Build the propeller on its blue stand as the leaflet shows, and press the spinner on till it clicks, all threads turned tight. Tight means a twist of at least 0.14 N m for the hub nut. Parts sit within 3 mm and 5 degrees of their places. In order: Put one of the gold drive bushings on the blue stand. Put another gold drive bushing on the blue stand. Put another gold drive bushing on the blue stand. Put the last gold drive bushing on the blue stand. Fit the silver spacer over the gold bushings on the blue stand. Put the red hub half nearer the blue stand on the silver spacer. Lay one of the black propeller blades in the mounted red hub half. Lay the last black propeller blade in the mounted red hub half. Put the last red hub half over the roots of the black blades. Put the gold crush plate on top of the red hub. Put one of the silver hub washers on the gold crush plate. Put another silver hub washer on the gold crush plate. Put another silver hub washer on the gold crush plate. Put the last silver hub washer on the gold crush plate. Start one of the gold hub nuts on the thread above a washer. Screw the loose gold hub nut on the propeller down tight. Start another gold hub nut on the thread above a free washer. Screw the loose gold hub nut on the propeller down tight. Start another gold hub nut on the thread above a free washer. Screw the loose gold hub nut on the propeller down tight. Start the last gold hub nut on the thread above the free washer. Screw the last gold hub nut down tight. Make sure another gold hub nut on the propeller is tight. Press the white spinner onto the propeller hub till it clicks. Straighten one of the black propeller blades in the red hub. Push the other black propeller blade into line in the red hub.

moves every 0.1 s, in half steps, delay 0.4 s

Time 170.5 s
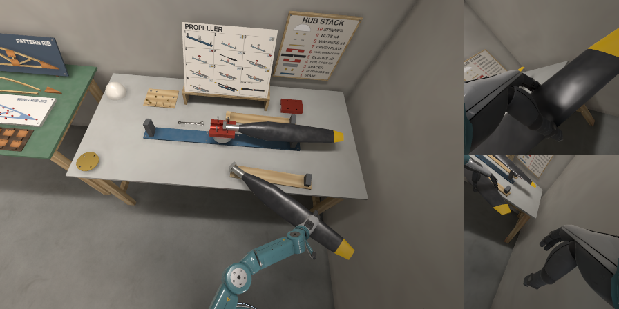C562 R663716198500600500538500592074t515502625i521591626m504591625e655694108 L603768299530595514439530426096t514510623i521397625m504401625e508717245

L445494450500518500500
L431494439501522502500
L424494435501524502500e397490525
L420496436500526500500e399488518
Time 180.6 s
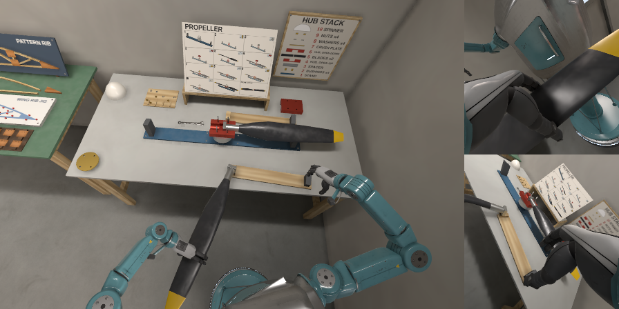C562 R596716333500600500463500593074t515502625i521591626m504591625e652694263 L465768265524594477409530529096t514510623i521398625m503402626e408703227

L513496500500502500500 B505499510
L510496499500502500500 B505499510
L510496499500502500500 B505499509
L510496499500502500500 B504499508
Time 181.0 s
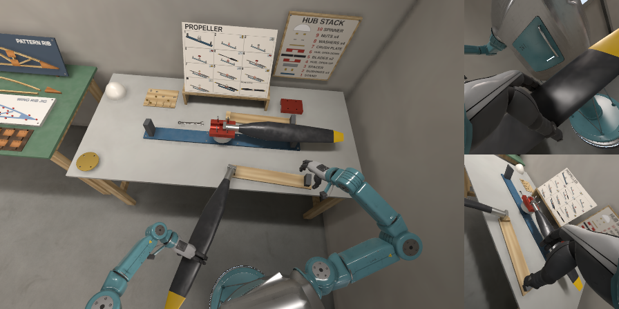C562 R588716340500600500459500591074t515502625i521591626m504591625e648694272 L465768265524594478409530529096t514510623i521398625m503402626e408704227

L508494500 B503499507
L506494500500500500500 B503499506
L504496501 B503499505
L504496501498500501500 B502500504
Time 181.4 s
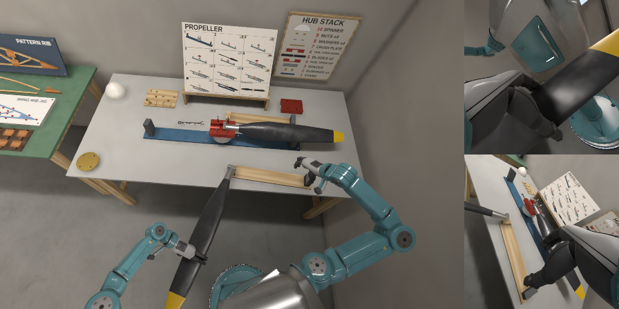C562 R583716343500600500456500590074t515502625i521591626m504591625e645694277 L465768265524594478409530529096t514510623i521398625m504402626e407704227

hold
B501500501
L500496500
hold
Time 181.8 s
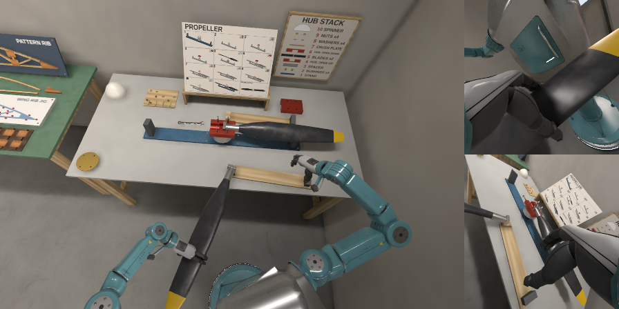C562 R580716346500600500454500589074t515502625i521591626m504591625e644694281 L465768265524594478409530529096t514510623i521398625m504402626e407704227

hold
hold
R482512501500498500500
R458526506500494500500
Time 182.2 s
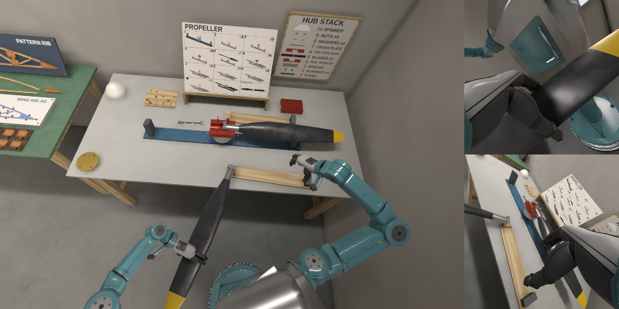C562 R579716346500600500454500589074t515502625i521591626m504591625e643694282 L465768265524594477409530529096t514510623i521398625m504402626e407704227

R432542510499486502500
R412554512497480503500
R397564512497474505500 Lt506458502i498524504m500514500
R389568515497470505500
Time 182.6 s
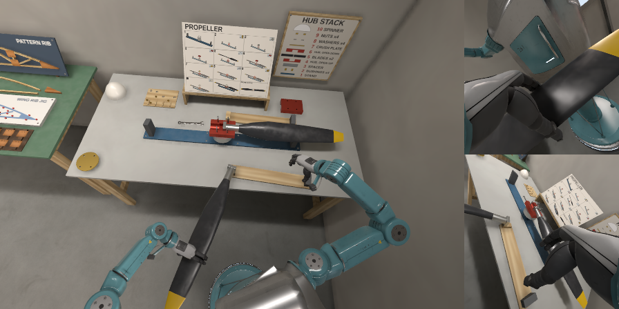C562 R579716346500600500454500589074t515502625i521591626m504591625e643694283 L465768265524594477409530529096t514510623i521398625m504402626e407704227

R388568515497466505500
R389570515495464506500
R389570515495464506500
R388568517495464506500
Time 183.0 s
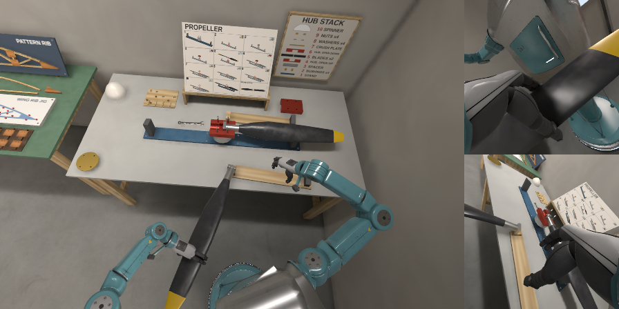C562 R560728349498600498441501581074t515502625i521591626m504591625e636701296 L465768265524594477409530529096t514510623i521398625m504401626e407704227

R388570515495466504500e407554551
R389568515497468503500
R396562515497474503500
R406558514497480503500
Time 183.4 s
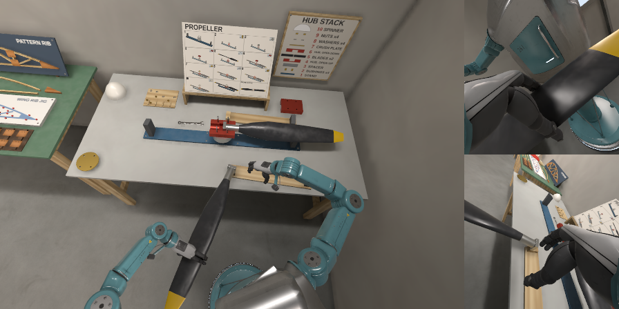C562 R536743352496600493422501563074t515502625i521591626m504591625e621715312 L465768265524594477409530529096t515511623i521397625m504401626e407704227

R428546509499486502500
R452530506501492502500
R476514505
hold
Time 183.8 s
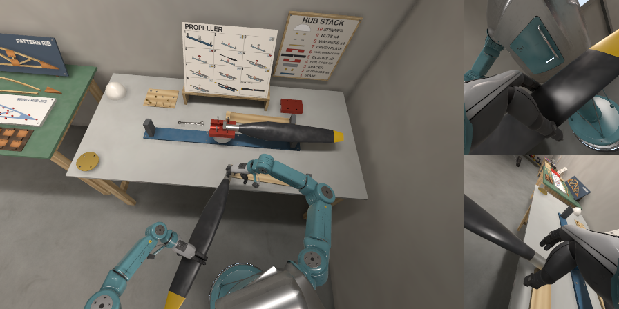C562 R512757355496599488410502543074t515502625i521591626m504592625e599726321 L465768265524594477409530529096t515511623i521397625m504401626e407704227

hold
R502498499
R502502499
R502522501
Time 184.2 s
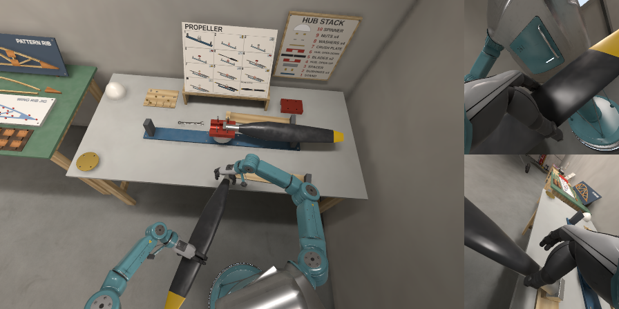C562 R500765356496599487407501536074t515502625i521591626m504592625e588730323 L465768265524594477409530529096t515511623i521397625m504401626e407704227

R502544501502500501500
R502558501 L500496500
R502558501
R500550500
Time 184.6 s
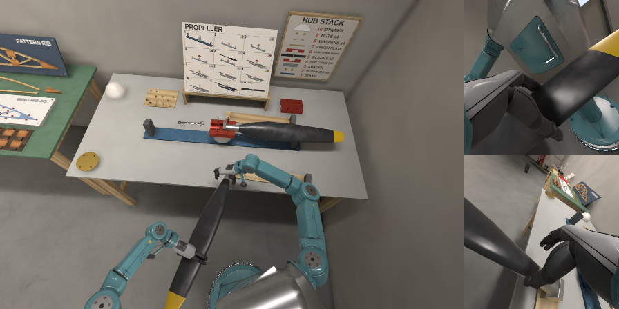C562 R500765356496599487407501536074t515502625i521591626m504591625e588730323 L465768265524594477409530529096t515511623i521397625m504401626e407704227

R500536500
R499520498
hold
hold
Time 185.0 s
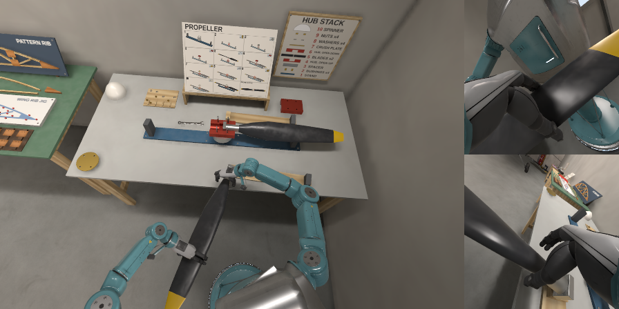C562 R500776356495599488407500536074t515502625i521591626m504591625e589735321 L465768265524594477409530529096t515511623i521397625m504401626e407704227

hold
hold
hold
R500498500
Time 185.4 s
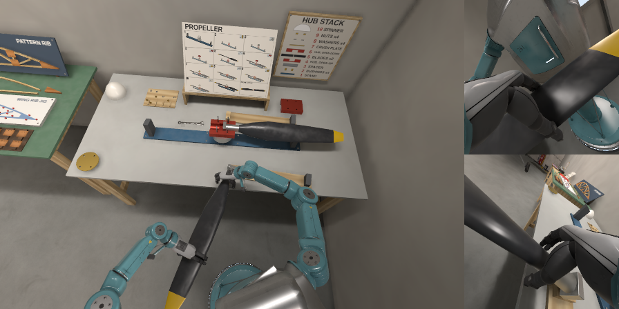C562 R500781356495599488407500536074t515502625i521591626m504591625e589737321 L465768265524594477409530529096t515511623i521397625m504401626e407704227

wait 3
Rt500504500i500496500m500495500
hold
Rt500504500i500496500m500495500 Lt505458502i499526504
Rt500504500i500496500m500495500
Rt500504500i500496500m500495500
Rt500504500i500496500m500495500
Rt500504500i500496500m500495500
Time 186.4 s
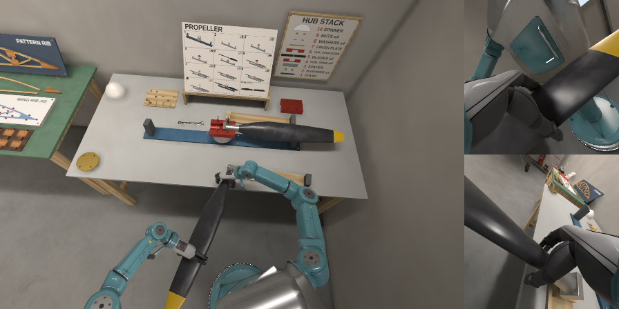C562 R500781356495599488407500536067t515505625i521588626m504587625e589737321 L465768265524594477409530529096t515511623i521397625m504401626e407704227

Rt500504500i500496500m500495500
Rt500504500i500495500m500495500
Rt500504500i500499500m500495500
Rt500504500i500501500m500495500
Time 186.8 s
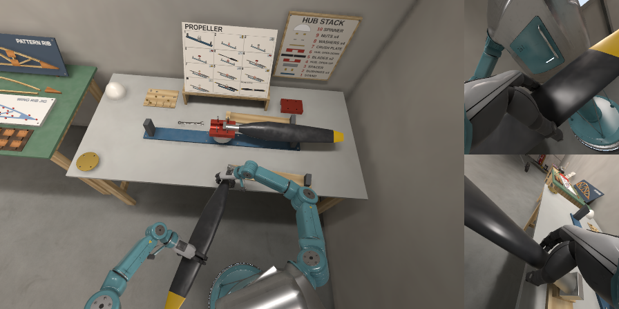C562 R500781356495599488407500536058t515510625i521583626m504582625e589737321 L465768265524594477409530529096t515511623i521398625m504402626e407704227

Rt500504500m500501500
Rt500504500m500501500
Rt500504500
Rt500501500
